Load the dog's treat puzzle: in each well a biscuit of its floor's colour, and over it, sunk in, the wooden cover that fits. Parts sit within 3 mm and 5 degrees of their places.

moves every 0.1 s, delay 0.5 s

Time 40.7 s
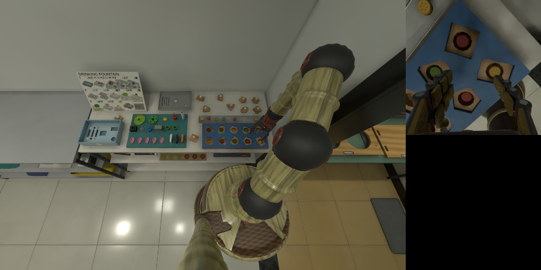C565 R592746362496600503571505430070e582577331

R499511500
R499510501
R499506499
R500502498
R500499499
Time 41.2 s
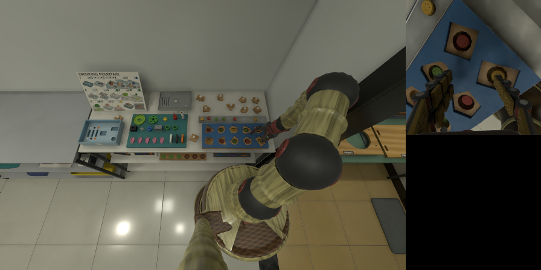C565 R593752362482597518569525432070e585587319

R500499501
R500499502
hold
R499494500
R499487499
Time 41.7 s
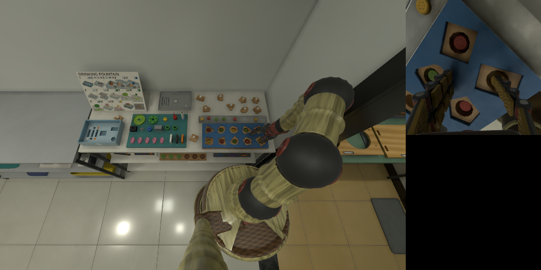C565 R593755361482597518569525432070e586590319

R498482500497500497500
R497482500492500493500
R496485502490500491500
R497488502491500491500
R497491501492500492500
